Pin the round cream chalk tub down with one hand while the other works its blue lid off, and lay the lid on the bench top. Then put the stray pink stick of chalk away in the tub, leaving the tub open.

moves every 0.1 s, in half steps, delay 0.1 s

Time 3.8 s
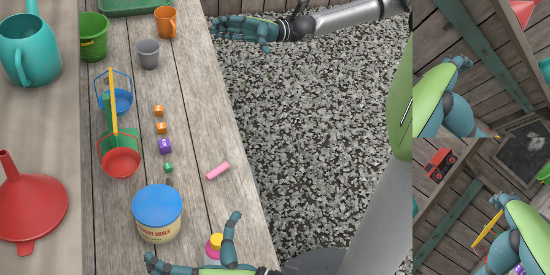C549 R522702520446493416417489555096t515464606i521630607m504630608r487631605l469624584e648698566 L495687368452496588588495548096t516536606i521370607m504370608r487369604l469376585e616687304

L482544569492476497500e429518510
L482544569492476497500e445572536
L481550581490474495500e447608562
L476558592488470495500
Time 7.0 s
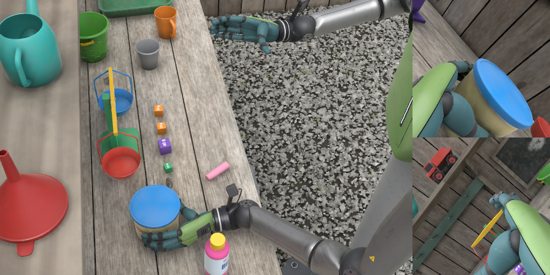C549 R522702520446493416417489555096t515464606i521630607m504630608r487631605l469624584e648698566 L473768425412513545546504589096t515523617i521385619m504385621r487384616l472388596e583734372

L492500503t500504497i500505502m500503501
L492500503t500504498i500501501m500500501
L494500501t500498500i500501500m500499500
Lt500493503i500502501m500501500
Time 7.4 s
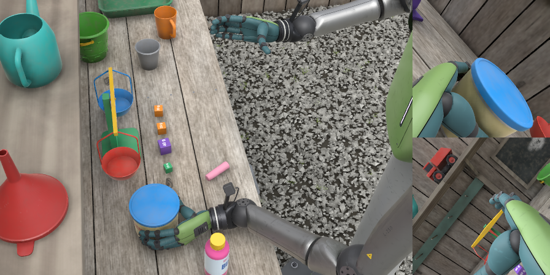C549 R522702520446493416417489555096t515464606i521630607m504630608r487631605l469624584e648698566 L471768426412514545546504589096t515524617i521388621m504387621r487386618l472389598e582734373

L498500502t500499501i500499500m500501500
Lt500499500i500501500r500503502l500502502
Lt500495501i500503501m500502501r500506504l500506504
Lt500487504i500508503m500505502r500502501l500502502
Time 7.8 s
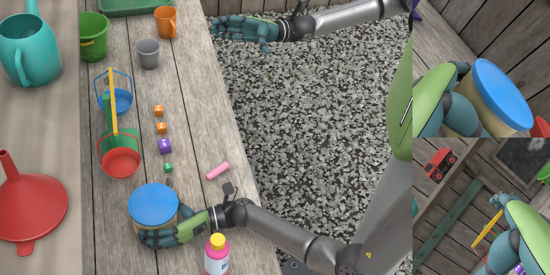C549 R522702520446493416417489555096t515464606i521630607m504630608r487631605l469624584e648698566 L471768426412514545546504589096t515520619i521389621m504387621r487388619l472390599e581734374

Lt500487504i500507503m500505502r500504501l500501501
Lt500490503i500508503r500504501l500503502
Li500509503m500502501
Li500510503m500503501r500503501
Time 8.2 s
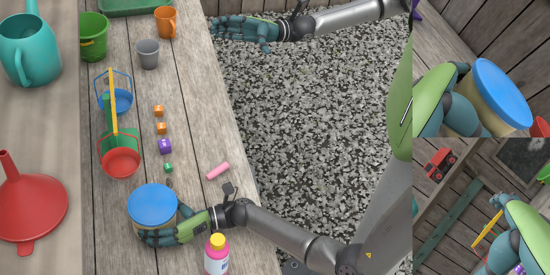C549 R522702520446493416417489555096t515464606i521630607m504630608r487631605l469624584e648698566 L471768426412514545546504589096t515514621i521390622m504392623r488393621l472395602e581734374

Lr500504501
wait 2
R497502492505500490500t500501501i500499501m500499501r500499501l500500499
R491504483512500479500
R484506471521500468500
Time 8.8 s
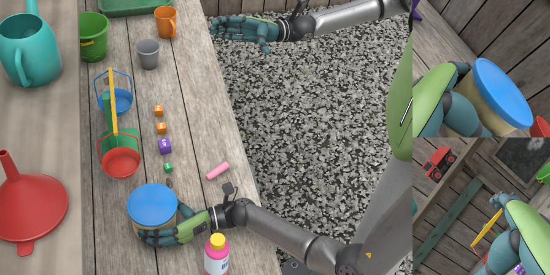C549 R522703519446496416417491554096t515464607i521629607m504630609r487631605l470624585e648698566 L471768426412514545546504589096t516513621i521391622m504392624r487394621l472396603e581734374

R475510458528498458500
R468516445538494453500
R461522435548492454500e399518506 L500502500
R456526424557486465500e378552476 Lt498493501i500510503r500504501
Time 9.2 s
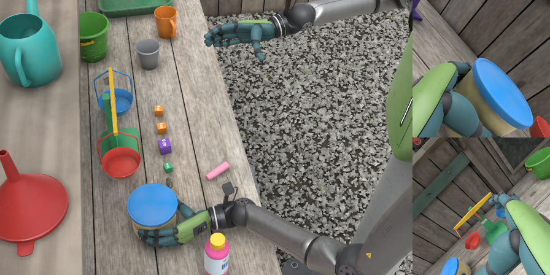C549 R517706510451528418415504552096t516465607i521629608m504629609r487630605l470622587e640696569 L471768426412514545546504589096t516513621i521391622m504392624r487394621l472396603e581734374

R455528414560476477500e363554461
R453528412563470491500e367534461
R453528416560464505500
R456530420555460517500
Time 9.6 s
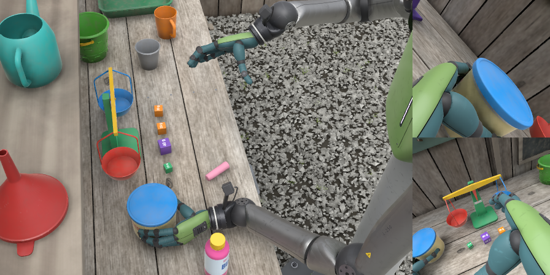C549 R508714493470568433409499540096t515465607i521629608m504629609r487630606l470622587e613706563 L471768426412514545546504589096t516513621i521391622m504392624r488394621l472396603e581734374

R460530424548456524500
R462530423544452528500
R460532422544452528500 Lt497494501i499510503
R459534418542452526500
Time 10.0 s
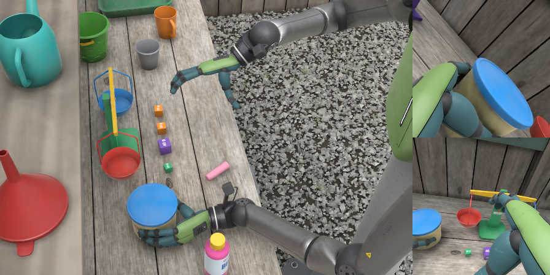C549 R499721477476586455403476504096t515465607i521629608m504629609r487630606l470622587e595708555 L471768426412514545546504589096t516513621i521391622m504392624r488394621l472396603e581734374

R455536412540450523500
R455538410535454517500
R453540410531456511500
R453540410528460506500
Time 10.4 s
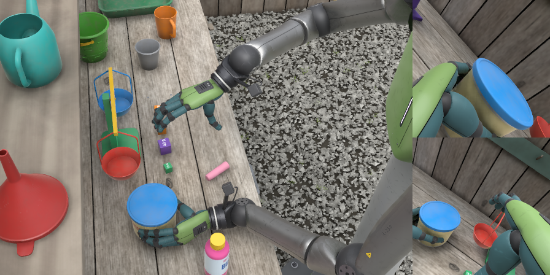C549 R491728462475592471413466466096t515465607i521629608m504629609r487630606l470622587e578706545 L471768426412514545546504589096t515514621i521391622m504392624r488394621l472396603e581734374

R451540410524464502500e414462427
R453540414520468496500l499502497e420460419
R456536422517474491500e431464414
R467526439511482491500e450468430
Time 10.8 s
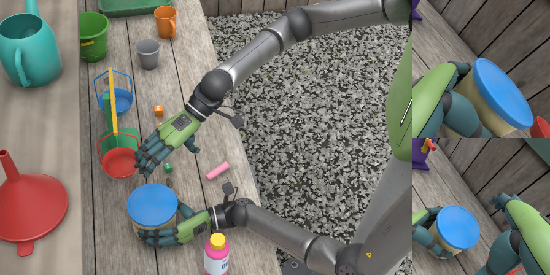C549 R479738440480597485430475433096t516465608i521629608m504629609r487630606l470622587e560698529 L471768426412514545546504589096t515514621i521391622m504392624r488394621l472396603e581734374

R477516460506488495500e468476449
R488508481e486488475
R497504494
hold
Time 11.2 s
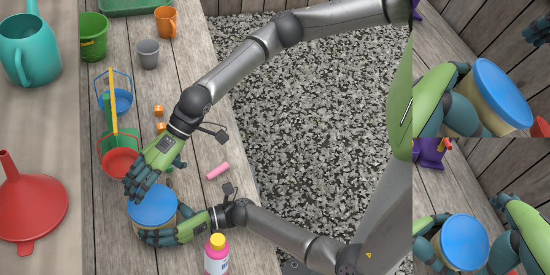C549 R474743431486598490436483425096t516465608i521629608m504629609r487630606l470622587e552693517 L471768426412514545546504589096t515514621i521391622m504392624r488394621l472396603e581734374

hold
R491520491507500493500
R483538485515500487500
R481546482515500487500 L500502498
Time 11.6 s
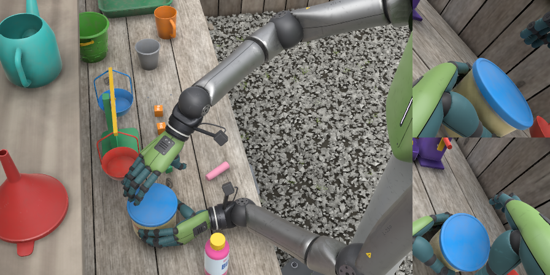C549 R473744430488599491435485425096t516465608i521629608m504629609r487630606l470622587e551692515 L471768426412514545546504589096t515514621i521391622m504392624r488394621l472396603e581734374

R485546487513502489500t500503503i500498502m500497503r500497503l501498502
R489542491511502493500t499505504i500496504m500495504r500495504
R495534494506500497500t500505505i500493506m500494505r500494505l501497503
R498532498502500498500t500504503i500495504m500494504r500494504l500497503
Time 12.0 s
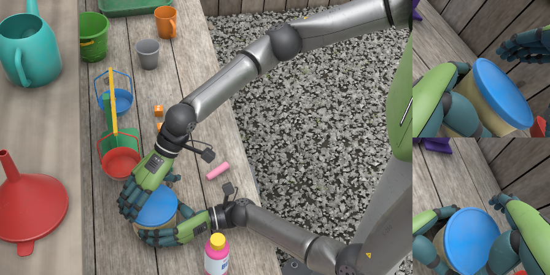C549 R471754427496600501434498425096t515467610i521627610m504627612r487627608l471619590e548692502 L471768426412514545546504589096t515514621i521391622m504393624r488394621l472396603e581734374

R498530498t500503502i500494504m500495504r500495504 Lt497494501m501503501r501504501
R498518500t500502501i500496503
Rt500502501l500501499
Rt500503502i500501500
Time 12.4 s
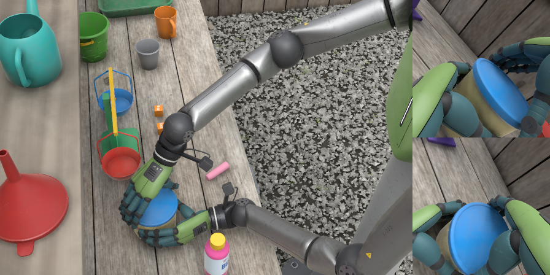C549 R470760427497600502434500425096t515471613i521621614m504621616r487621612l472615594e549694498 L471768426412514545546504589096t515514621i521391622m505393624r488394621l472396603e581734374

Rt500503502i500497502m500498501r500495503l500497502
Rr500494504
Rt500504502i500493503m500496502r500493504l500496503
Rt500504502i500494503r500495503
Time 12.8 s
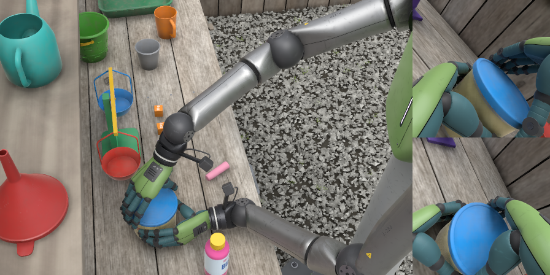C549 R470760427497600502434499425096t515475616i521620615m504618618r487616616l472610598e549694498 L471768426412514545546504589096t515514621i521391622m505393624r488394621l472396603e581734374

Rt500504502i500494503m500497502r500499500l499500500
Rt500505502i500494503m500497501r500499500
Rt500506502i500493504m500496502l499501500
Rt500507503i500492505m500495502
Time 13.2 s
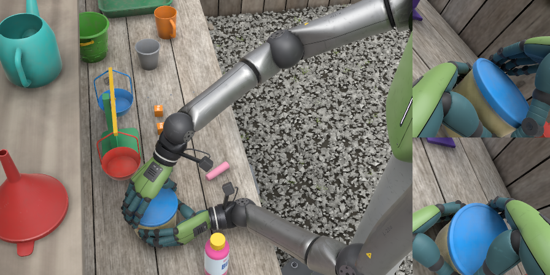C549 R470760427497600502434499425096t515479617i521618616m504616619r487614617l472607600e549694498 L471768426412514545546504589096t515514621i521391622m505393624r488394621l472396603e581734374

Ri499490505
R502504502t500506503r500498501l500499500 Lt497489502i499513504m500504500r500504501
Rt500508502i499489504 L498502500t498473503i499522505m500509501r500506502
Rt500510503m500495501 Lt499455501i498530505m500513501r500508502
Rt500510503i500489504r501498501 L496504500t499455501m500513501r500509502
Rt500510503i500488505m501494501r501497501 L496506500t499452501i498533506m500516502l500503502
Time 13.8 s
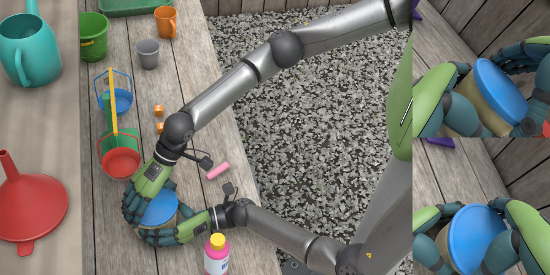C549 R470760427496600501434499425096t515481618i521618617m503615620r487614617l472607600e549694498 L471768426412514545546504589096t516513622i521393623m505394624r488395622l472396603e581734374

L496510500
Rt500511504i499487506m501493502r500496502 L496512500l500502501
hold
R502502500500500500500t500513504i499485506r500495502 L496512502m499513501r500506501
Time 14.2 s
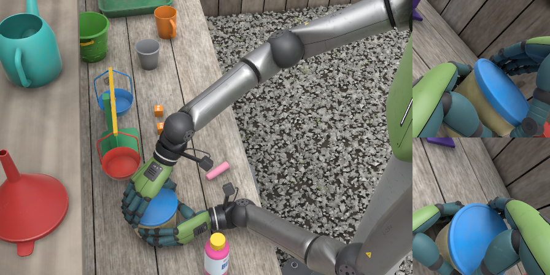C549 R470760427497600502434499425096t515481619i521618617m504615620r487614617l472607600e549694498 L471768426412513545546504589096t517513622i522394624m505397625r488397622l472399604e581734374

R502502500t501515505r501495502
R502500500498500500500t502517505i500484506m501492502
R502498500498500502500 L494514500
R502498500498500502500t503519505r501494502
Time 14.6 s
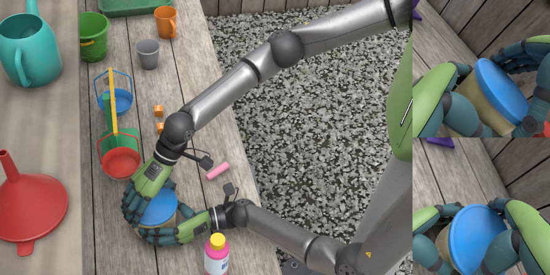C549 R470759427496600501434498425096t513481619i521617618m504615621r487613618l472607600e549694499 L471768426412513545546505589096t517513622i522393623m505396625r489397622l472401605e581734374

R504496500498498502500t503520505i499483506m501491502r501493502 L494514498t500447499i498530505m499513501r499506501
R504494498496498504500 L494516498
R502492498496500506500t503521505i499482506m501490501 L494516496502498496500
R502494500496500504500
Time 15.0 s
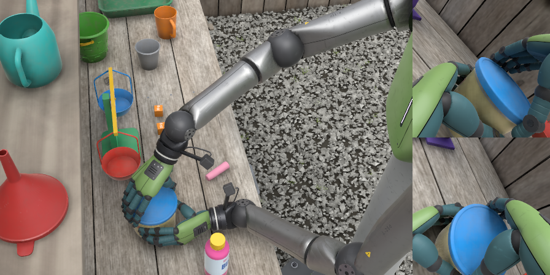C549 R470759427495600499435496424096t515482619i521617617m503615621r487613618l472607600e550694500 L471769427412513545546505588096t520512623i523392623m506395625r489396622l472401605e581734375

R502498498496500504500t502523506i499481507m501490502 L494516496
R500496500496500504500t499525506
R500496500496500502500t498526506i499480507m501490502 L500518496
R500496500496500502500t497528506
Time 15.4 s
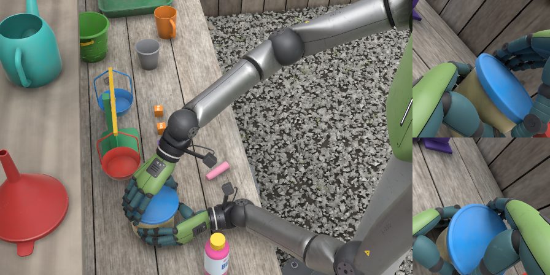C549 R470758427492600497435492424096t518481619i521617618m503614621r487612618l472607600e550695503 L471769426412513545546505589096t520511623i524391623m506395625r489396622l472401605e580734375

R500498500496500504500 L500518498
R500496500t497530506m501490502r501493502
R498496500498500502500t497531506i498481506m502489502
R498496500498500502500t497532506i498480506r501492503
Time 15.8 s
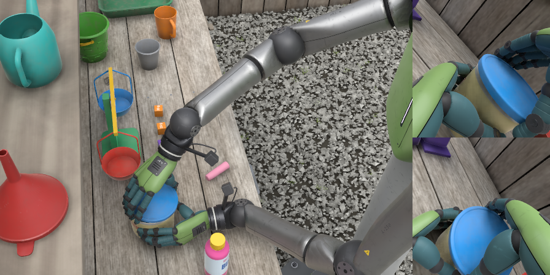C549 R471757427490599494435489425096t517481619i522615619m503614621r487612618l472607600e551696505 L470769426411513545546505589096t521511623i524392623m506395625r489396622l472401605e580733376

R498496500t498533506i498479506
R498494500t498534506m502488502r501491503 L502518496
R498492500t498535506i498478506r501490503
R498492500t497537506m502487502
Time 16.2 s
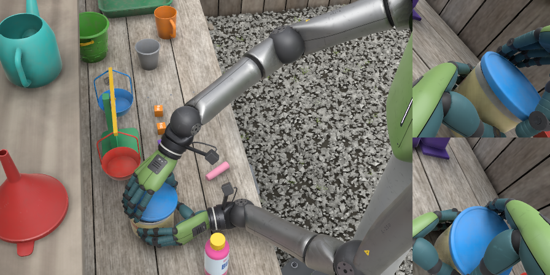C549 R470755427489599493435488425096t516482619i522615619m503614621r487613618l472607600e551696506 L470769426412513545546506589096t521511623i524391623m506395625r489396622l472400605e580733376

hold
Rt497539505i498477506r502490503
hold
Rt498541505i497476506m502486502r502489503
hold
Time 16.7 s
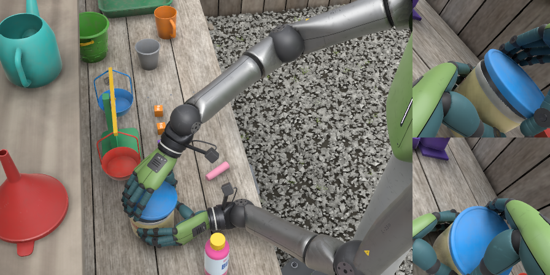C549 R470754427489599493435488425096t516482620i522615619m504614621r487613618l472607600e551695506 L470769426412513545546505589096t521511623i524391623m506395625r489396622l472400605e580733375

Rt497542504i497474506m502484502r502488504
L502518498
R498502500
Rt496540504r502485504
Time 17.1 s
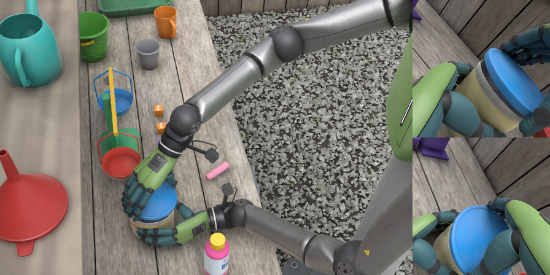C549 R470754427489599493435488425096t516484620i522615618m503615620r487614618l472607600e551695506 L470769426411513545546505589096t521511623i524391623m506395625r489396622l472400605e580733376

hold
hold
R503484508504500498500 L502516496
R508466521508502499500e491476531 L502514496
R518458544508506499500
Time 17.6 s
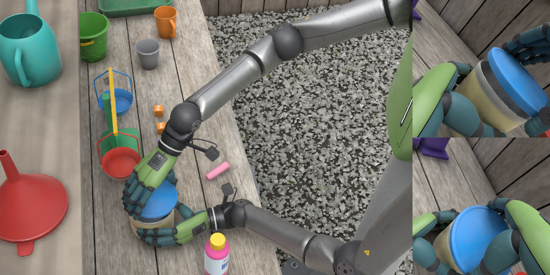C549 R471752429490599495435490425096t516483620i521615618m503615620r487614618l472607600e551695507 L470769426412513545546505589096t521511623i524391623m506395625r489396622l472400605e580733376

R529462565506512500500 L502512498
R539482586500520504500t495539504m503483503 L502510498
R544502596493524509500
R549516606489526511500 L500508498
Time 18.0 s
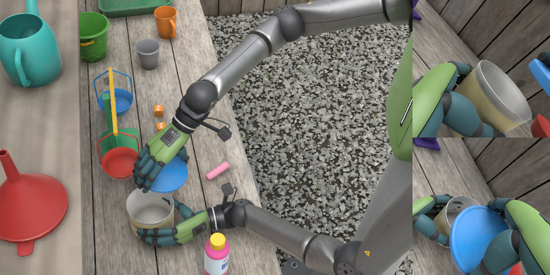C549 R478746444487599498427489432096t516483620i521615618m504615620r487614618l472607600e554693523 L470769426412514545546505589096t520511623i524392623m506395625r488396622l472400605e580734375

R553520611487530513500
R551524609489532509500
R549530606494532503500t494539504r503484505 L502508498t499449498
R546540604496536496500e580520555
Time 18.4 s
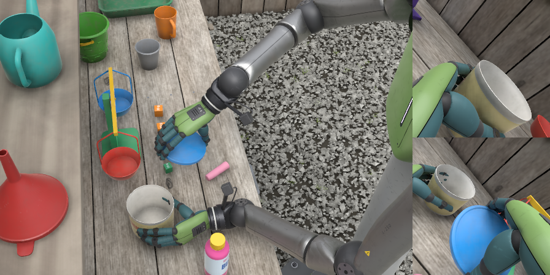C549 R489750467478597494415478452096t516483620i521615618m504615620r487614618l472607600e573701544 L470769426412514545546505589096t520511623i523391623m505395625r488396622l472400605e580734375

R544548600501538490500e567512542 L500508498
R540556594503540482500t494538504r502482505
R537560587506540476500
R527552566506532478500
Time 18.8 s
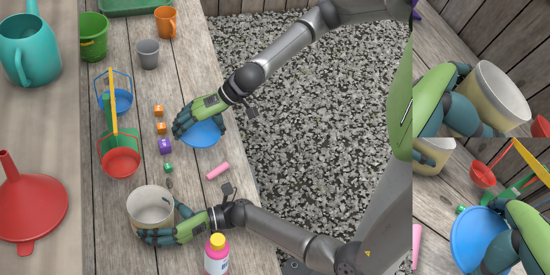C549 R499761489486599500403486478096t515483620i522615618m504615620r488614618l472607600e589705554 L470769426412514545546505589096t520510623i523391623m505395625r488396622l472400605e580734375

R520544550505524482500
R513536533505516488500
R508534523503510492500 Lt500449498
R505534512500506496500
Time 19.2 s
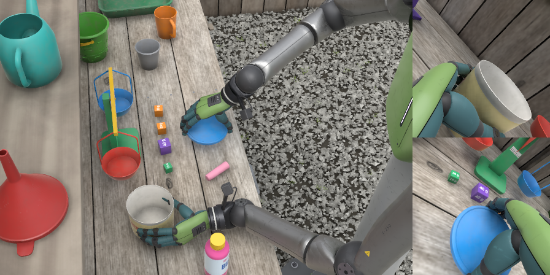C549 R503770499498600505400498494096t515483620i522615618m504615620r487614618l472607600e592707554 L470769426412514545546505589096t520511623i523391623m505395625r488396622l472400605e580734375

R503536508502504496500
R502536504502502498500t496537505
R500532502t497530505i498481506m502487502r502486504
R500520500t498509503i499494503m501496501r501495502e498502496
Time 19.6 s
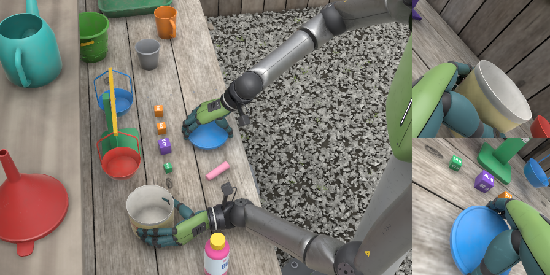C549 R504777501500600505400500497096t515482620i521615618m504615621r487614618l472607600e593709553 L470769426412514545546505589096t520511623i523391623m505394625r488396622l472400605e580734375

Rt500500499i500501500m500501500r500501500
R498500500t500500499i500501499m500502499r500502499l500502499
Rt500500499i500501498m500502498r500502498l500503498
Rt499498499i500501498m500502498r500502498l500503498
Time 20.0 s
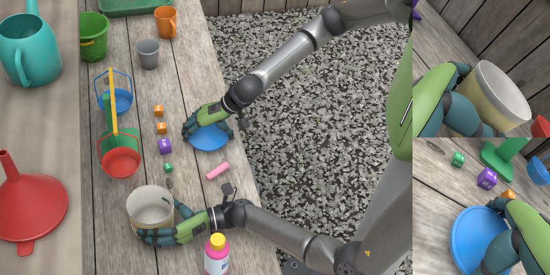C549 R504779501500600506400500497096t515481618i522618617m504617620r487616617l472608599e593709552 L470769426412514545546505589096t520510623i523391623m505395625r488396622l472400605e580734375

Rt499495498i499505496m500505496r500505496l500507495
Rt504488492i499510492m500507494r500509493l499510492
Rt500490494i499508495r500507494l499509492
Rt499495496i500503499m500503498
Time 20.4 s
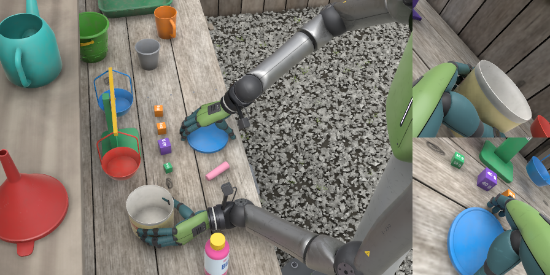C549 R504779501499600506400500497096t517472614i521625611m504623614r487623612l471617592e593709552 L470769426412514545546505589096t520511623i523391623m505395625r488396622l472400605e580734375

Rt498499499i500498502
Ri500497502
hold
Ri500499501
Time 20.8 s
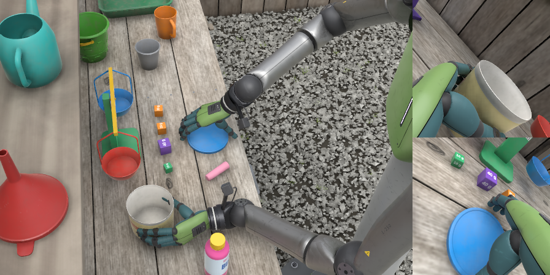C549 R504779501499600505400500497096t515469612i521625612m504625614r487625609l471620589e593709552 L470769426412514545546505589096t520511623i523391623m505395625r488396622l472400605e580734375

hold
R500498500
R500480500
R500460498498504500500 Lt501450498i498531506m498515501r499507501
R505442490494514501500
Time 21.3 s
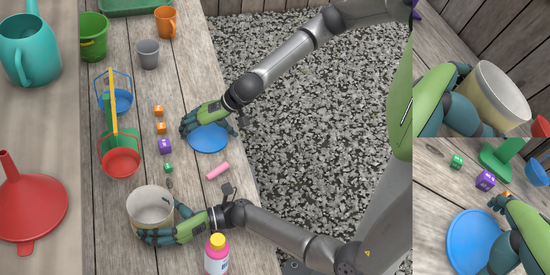C549 R504776501499600505400500497096t515469612i521624612m504625614r487625609l471620589e593709553 L470769426412514545546505589096t520511623i523391623m505395625r488396622l472400605e580734375

R514436477488528505500
R525436462481544508500
R532444448475558510500e514536471
R537464439473566512500e516550451
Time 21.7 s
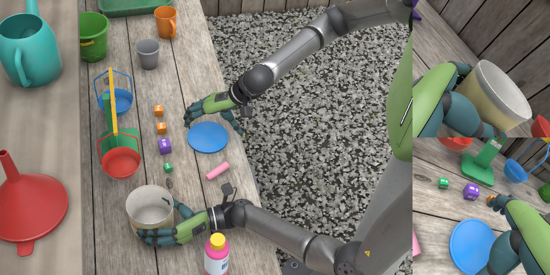C549 R508762494494600495403496523096t515469612i521624612m504625614r487625609l471620589e595710553 L470769426412514545546505589096t522510623i523391623m505395625r488396621l472400605e580734375

R537482437473568512500e520562433 Lt498450498i498532506r500508502
R537496439475562512500e522562426
R533502445477554510500e520554427
R525506460483540507500
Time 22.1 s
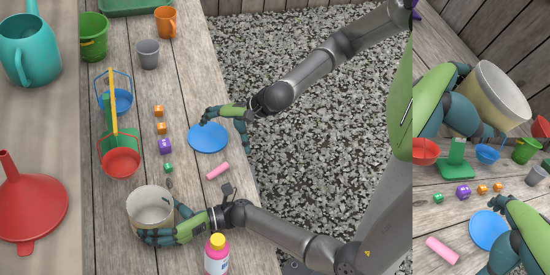C549 R515759481479596481425497566096t515469612i521624612m504625614r487625609l471620589e599722540 L470769426412514545546505589096t521510623i523391623m505395625r488396622l472400605e580734375

R516504473490526503500
R507502487496512502500 Lr499507501
hold
R498502500500500500500
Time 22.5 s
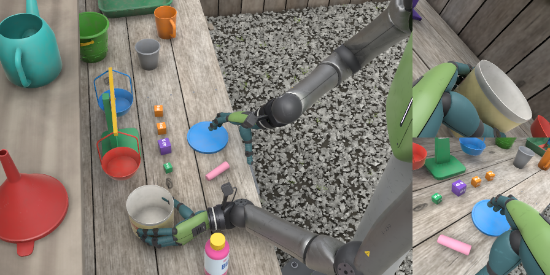C549 R518759476473594479437500578096t515469612i521624612m504625614r487625609l471620589e602728531 L470769426412514545546505589096t521510623i523391623m505395625r488396622l472400605e580734375

hold
hold
Rt500502502i499498502m500492502r500498501
Rt500507505i497492506m500462503r500480506l501494506
Rt501513508i495486509m501432485r500436497l503462517
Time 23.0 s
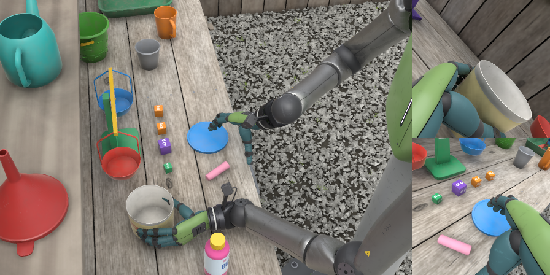C549 R518759476473594478437500578096t515470612i521624613m504623614r487625610l471620589e602728531 L470769426412513545546505589096t521511623i523391623m505394625r487396621l472400605e580734375

Rt502515509i496485509m502434466r502423472l507428501
Rt500512507i497489506m502460461r503443455l507429468 Lt498450498m499515501r500508502
Rt500507503l505460455
Rt499503501
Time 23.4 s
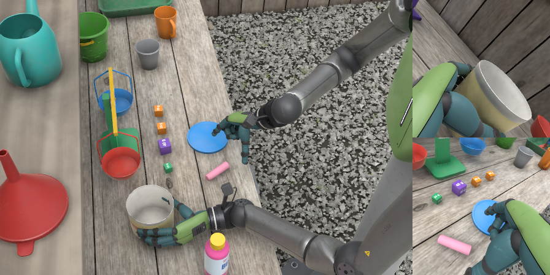C549 R518759476473594478437500577077t516485622i516608623m505548586r489545586l477548592e602728531 L470769426412513545546505589096t520510623i523391623m505395625r488396621l472400605e580734375

Rm500499496r500499496l501500489
Rr500500498l500501497
Rr500500498l500500498
Rr500500498
